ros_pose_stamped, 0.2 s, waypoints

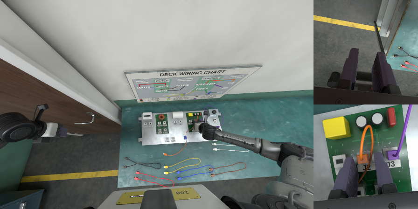R 358 -320 55, 53 0 -85, 0 -100 0, 28. L 300 450 337, 0 0 -100, 0 -100 0, 24. Base. Head -4 69. Camera 216 -3 851, 36 -2 -93, -6 -100 0
right_pose: {position: {x: 0.3581, y: -0.3201, z: 0.0554}, orientation: {x: -0.961, y: -0.001, z: -0.277, w: 0.001}}
right_gripper: {position: 0.0278}
left_pose: {position: {x: 0.3000, y: 0.4501, z: 0.3374}, orientation: {x: 1.000, y: 0.001, z: 0.001, w: 0.000}}
left_gripper: {position: 0.0240}
base: {forward: 0.0000, left: 0.0000, turn_left: 0.000}
head: {pan: -0.063, tilt: 1.201}

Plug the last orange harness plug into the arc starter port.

right_pose: {position: {x: 0.3393, y: -0.3179, z: 0.0899}, orientation: {x: -0.962, y: -0.002, z: -0.273, w: 0.002}}
left_pose: {position: {x: 0.3003, y: 0.4499, z: 0.3374}, orientation: {x: 1.000, y: -0.002, z: 0.001, w: 0.000}}
base: {forward: 0.0000, left: -0.0004, turn_left: 0.000}
head: {pan: -0.054, tilt: 1.196}
